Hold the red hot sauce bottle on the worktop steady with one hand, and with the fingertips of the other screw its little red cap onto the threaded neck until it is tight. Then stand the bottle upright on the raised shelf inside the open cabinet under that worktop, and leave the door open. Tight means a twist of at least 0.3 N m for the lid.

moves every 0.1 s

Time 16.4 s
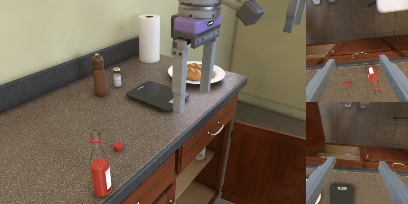C530 R584540419500600500440500420080e663533412 L518557358500600500440500420080e609534344

hold
R500496500e501496500 L500496500e500496500
R499488501e504485501 L499488501e502486501
R498480501e511472502 L498480501e505474501
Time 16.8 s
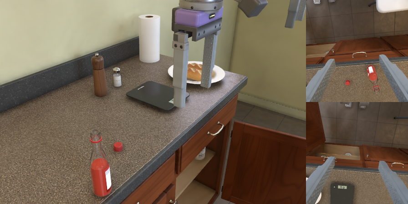C530 R584536419500600500440500420080e663531413 L518553358500600500440500420080e608532344

R498478502500500500500e517465502 L498478502500500501500e509466501
R499483501e519466502 L499483501500500500500e512468501
R501491500e516477502 L501491499e508479501
R502499498 L502499498
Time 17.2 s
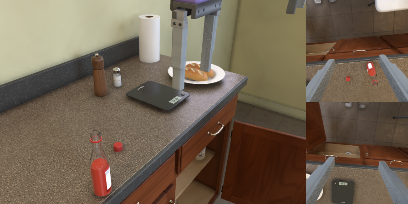C530 R584530420500600500440500420080e669518414 L517547359500600500440500420080e612519345

L502502498
hold
L501498499500500500500
hold
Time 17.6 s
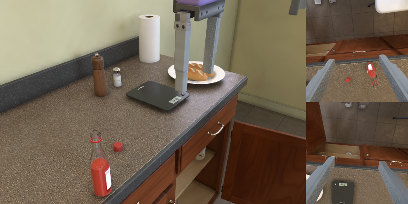C530 R585530419500600500440500420080e670518414 L518547358500600500440500420080e613519345

R495503501500499500500 L498500502500499500500
R489509497502498502500 L498501503500496500500
R481516493504496505500 L497503505500493500496
R471525490505493508500 L495505507500490500500
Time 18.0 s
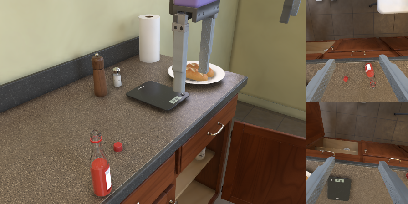C530 R578536417495600504444500417080e671517413 L517548360500600500446500416080e612519345

R464531489506491509500 L493506509500487500494
R461532488506491510500 L492506510500486500500
R461532488506491511500 L492506510500486500500
R462532487506491511500 L493506510500486500500
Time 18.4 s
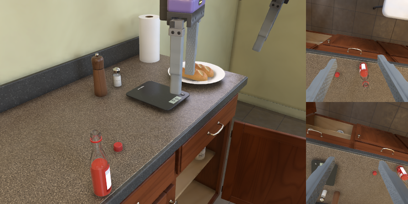C530 R562550412478597511456500410080e674516412 L514551364500600500465500406074e609520346

R463531487505491511500 L494506510500486500496
R462531487505491511500 L493506509500486500500
R462532487504491511500 L493506509500486500497
R461532487504491511500 L493506510500486500500
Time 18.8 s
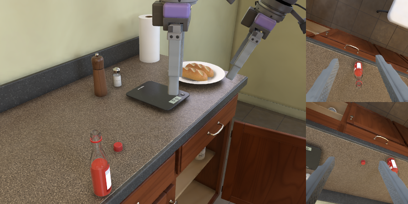C530 R545565405461591513469500405080e672517411 L510553368500600499486499401067e606522348

R462531486504492512500 L493505510501487500500
R462531486503491512500 L493506509501487500500
R462531486502491512500 L493506509500486500495
R462531486502491511500 L493506510500486500500
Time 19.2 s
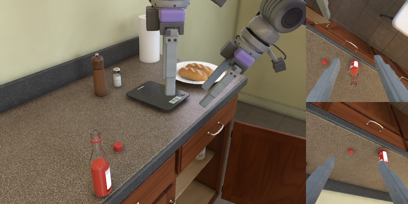C530 R529578399444582510481500402080e667518410 L507556372500600500507500400062e602524349

R462530486502491512500 L493506510500486500500
R462530486502491512500 L493506510500486500500
R463530485502491512500 L493506510500486500496
R463531485501491512500 L492506509500486500500
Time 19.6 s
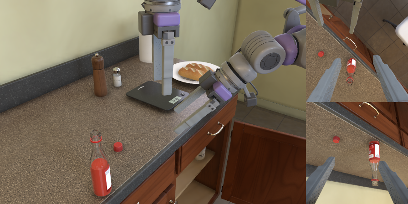C530 R512592392429570504495500400080e657522408 L504559376500600500528500404058e599526351

R463531485500491512500 L493506509500487500500
R462530485500491511500 L493506510500487500500
R463530485500491511500 L493506510500486501495
R463531485499491512500 L493506509500486501500
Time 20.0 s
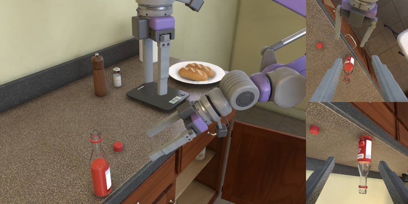C530 R496606384418557493509500400080e643530405 L501561380500600500548500412053e595528353

R467528486499492511500 L494506508500487500500
R474521489499494509500 L495505507500490500500
R483514492499496506500 L496503505500494500500
R493506496 L499501502500497500500
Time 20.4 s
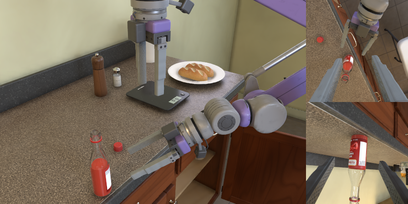C530 R486614380413547485516500401080e631540404 L499563383500600500559500419053e592530354

R499502499
hold
R500500500
R497500499
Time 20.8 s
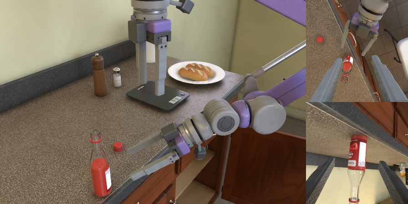C530 R486614380413547485517500401080e631541404 L499563383500600500559500419053e592530354

R491502498
R484504497500500500495
R476507496
R470508495500500500492
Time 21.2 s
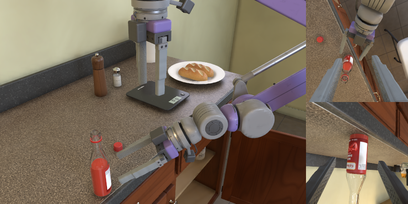C530 R477616378413547485517500401072e626546403 L499563383500600500559500419053e592530354

R468508494
R470508495500500500497
R473507495
R478506496
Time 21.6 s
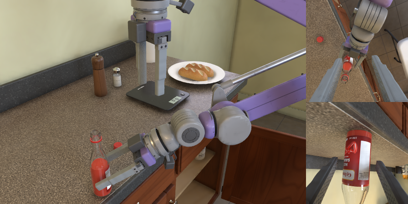C530 R466619376413547485517500401069e618559401 L499563383500600500559500419053e592530354

R485504497
R492502499
R497501500
hold
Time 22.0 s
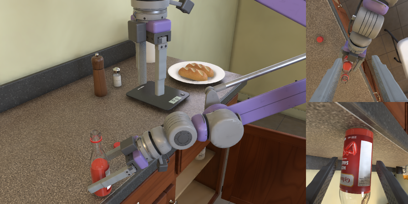C530 R462621375413547485517500401069e615565400 L499563383500600500559500419053e592530354

hold
R500500500500500500460
R500500500500500500460
R500500500500500500460
R500500500500500500460
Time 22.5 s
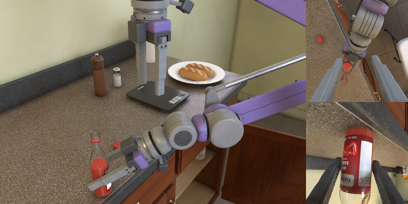C530 R462621375413547485517500401048e615565400 L499563383500600500559500419053e592530354

R500500500500500500460
R500500500500500500490
R500500500500500500490
R500500500500500500490
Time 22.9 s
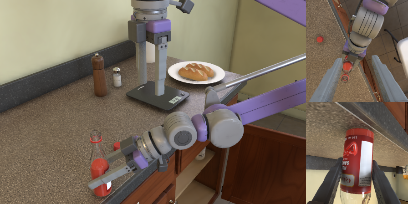C530 R462621375413547485517500401046e615565400 L499563383500600500559500419053e592530354

hold
hold
hold
hold
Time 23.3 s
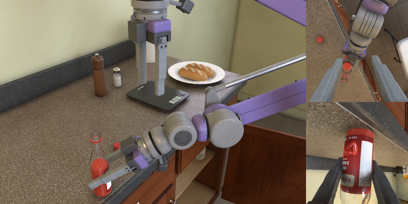C530 R462621375413547485517500401046e615565400 L499563383500600500559500419053e592530354

R504493506
R510488513500501500500 L498500501
R518487524500503500500 L493504506500497500500
R524490532500505500500 L485509513501494501500
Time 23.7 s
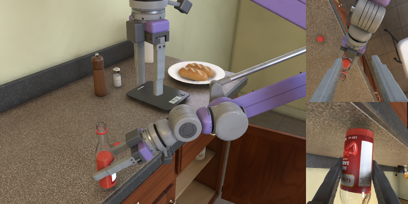C530 R466617381413547487514500401046e618558402 L498564384500600500560500420053e590532355

R527495537500505500500 L474515521502491504500
R527499537500505500500 L465520527504488508500
R527500537500505500500 L464525529505487510500
R528499537500505500500 L467528529505487509500
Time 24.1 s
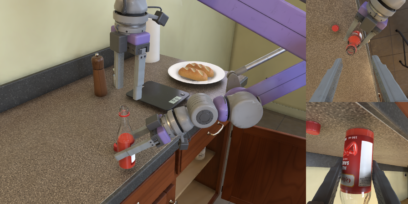C530 R477616397412547494507500400046e626546408 L484572394490599504572510431053e582540359

R529499537501505500500 L472531529505488507500
R527501536501505499500 L476535527504489505500
R525503535500505499500 L481538525503490502500
R523505531500505500500 L486541523502491499500
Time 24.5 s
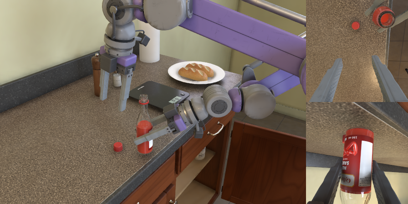C530 R489616413412547500500500400046e633539413 L473588406482598507582519445053e578546364

R518508523500504500500 L492544521501493497500
R512510516 L497546520500494495500
R507509509500501500500 L502547517499495494500
R503506505 L504546515498495494500
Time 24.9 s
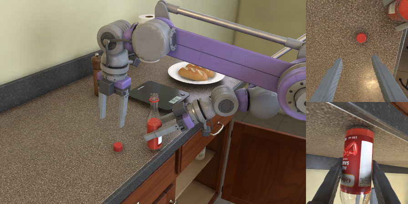C530 R494620421412547504496500400046e634537416 L471605413487599506587514453053e573556369

R502502502 L505537511498496495500
R501501501 L504526508498498496500
L502514504
L501505501500500499500
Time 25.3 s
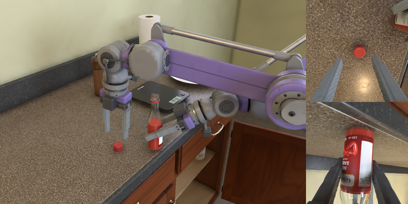C530 R495621422412547504495500400046e634537416 L472620418493600502590507457053e570563372

hold
hold
L500511500499500499500
L501523500499500497500
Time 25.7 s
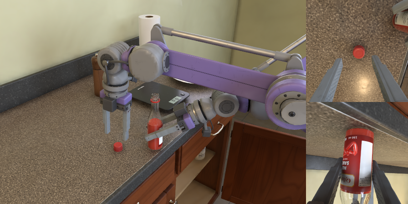C530 R495621422412547504495500400046e634537416 L472622418494600502590506457053e570563372

L501528501499500496500
L501526500498500497460
L501516500499500498460
L500506500500500499460
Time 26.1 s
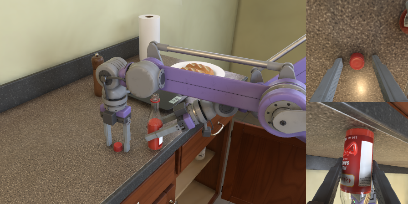C530 R495621422412547504495500400046e634537416 L473632418499600501590501457048e568569373

L499501500500500500460
L500501500499500500467
hold
hold
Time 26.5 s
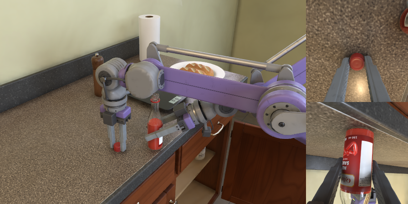C530 R495621422412547504495500400046e634537416 L473632418499600500590501457027e567569373

hold
hold
L501490501501497500500
L503478501501493501500
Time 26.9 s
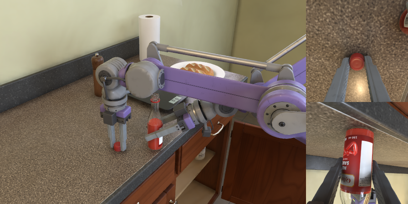C530 R495621422412547504495500400046e634537416 L473631418499600500591501459026e568569373

L506467501501489502500
L509460501501486501500
L512457502501485501500
L514459502501484500500
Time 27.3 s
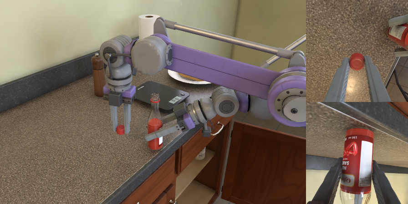C530 R495621422412547504495500400046e634537416 L476617418497600501597503474026e572560372

L516460502501483500500
L516461501501483500500
L516462501501483501500
L516463502502483501500
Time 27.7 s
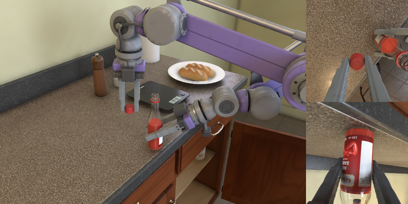C530 R495621422412547504495500400046e634537416 L484597419496600502600504503026e577552371

L519466503501483500500
L521471503500483499500
L525479502499483497500
L528486502498484495500
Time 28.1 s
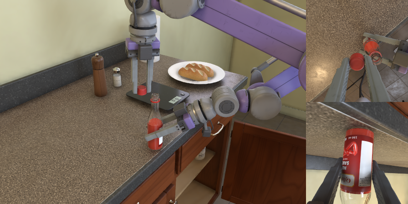C530 R495621422412547504495500400046e634537416 L493584421496600502596503529026e583545371

L526493502498487496500
L520499502499490498500
L510503501
L503505500
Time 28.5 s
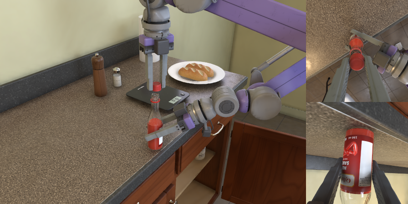C530 R495621422412547504495500400046e634537416 L502582422500600500591500542026e589538369

hold
hold
hold
L497502500
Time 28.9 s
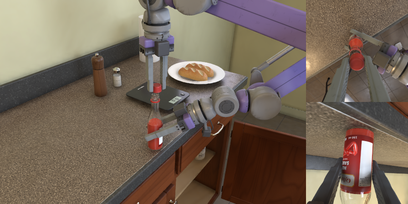C530 R495621422412547504496500400046e634537416 L502583422500600500591500542026e589538369

L496504500
L497503500
hold
hold
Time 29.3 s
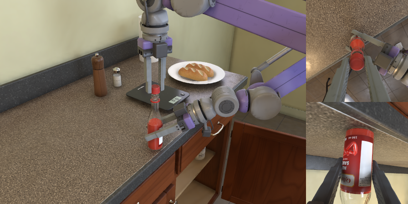C530 R495621422412547504496500400046e634537416 L501585421500600500591500542026e588539369

hold
L499502500
L499503500
L500504500
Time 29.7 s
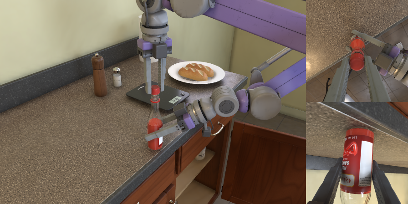C530 R495621422412547504496500400046e634537416 L501585421500600500591500542026e588539369

L500506500
L500506501
L500506501
L500506500
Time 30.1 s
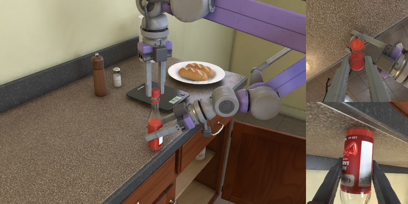C530 R495621422412547504496500400046e634537416 L501588422500600500591500542026e589538369

L500506500
L499505500
L499505500
L500504500
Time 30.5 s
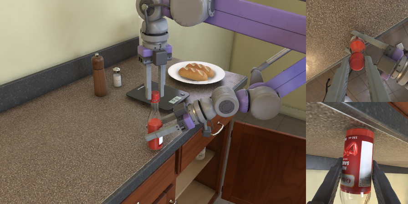C530 R495621422412547504496500400046e634537416 L501589421500600500591500542026e590537369

R500500500 L500500500
hold
hold
hold
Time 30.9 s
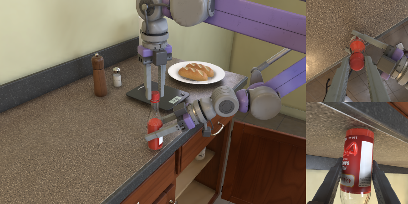C530 R495621422412547504496500400046e634537416 L501589421500600500591500542026e590537369

hold
hold
L500501501500516500500
L500502501500534500500
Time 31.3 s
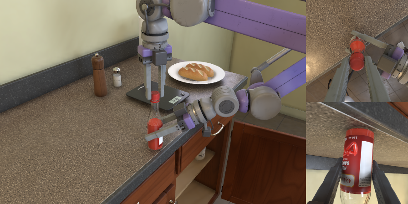C530 R495621422412547504496500400046e634537416 L501589421500600500594500534026e590537369

L500502500500546500500
L500502500500552499500
L500502500500555499500
L500502500500556500500
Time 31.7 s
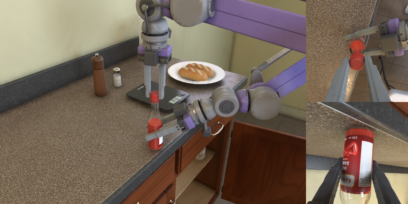C530 R495621422412547504495500400046e634537416 L501590422500600500592500461026e590537369

L500502500500556500500
L500502500499555500500
L500502500499555500500
L500502500500556500500
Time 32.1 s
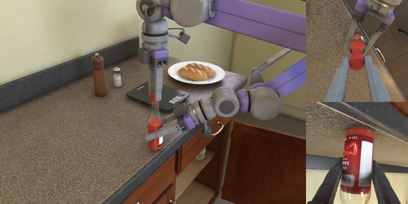C530 R495621422412546504495500400046e634537416 L501590422500600500534500406026e590537368

L499502500500556500500
L499502500499556500500
L500502500499556501500
L500502500500555501500
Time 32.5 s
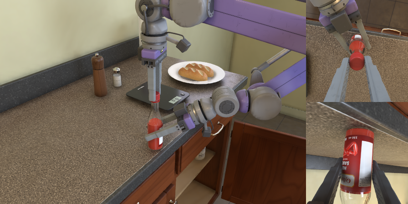C530 R495621422412546504495500400046e634537416 L501590422501600500453501412026e589537369

L499501499500555501500
L499501499500556501500
L499501500500556501500
L500501500500555501500
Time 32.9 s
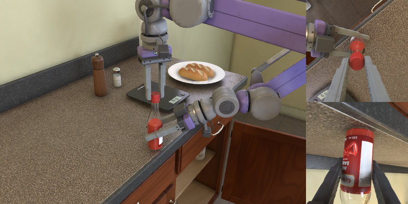C530 R495621422412546504496500400046e634537416 L501590421501600500403501476026e589538369

L500501500500555501500
L499501500500555501500
L499501500500555501500
L499501500501553501500
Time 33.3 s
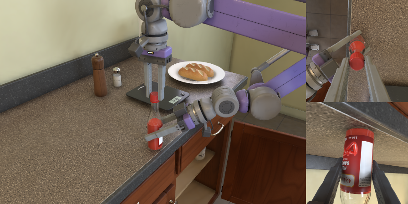C530 R495621422412547504496500400046e634537416 L501590421501600500416501555026e589538369

L500501500501542501500
L500501500500529501500
L499501500500520500500
L499501500501515500500
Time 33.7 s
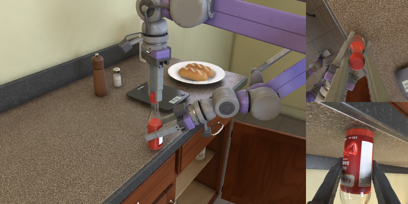C530 R495621422412547505494500400046e634537416 L501590421500600499448501585026e589538369

L499501500501510500500
L500501500500507500500
L500501501500506500500
L500501500500506500500
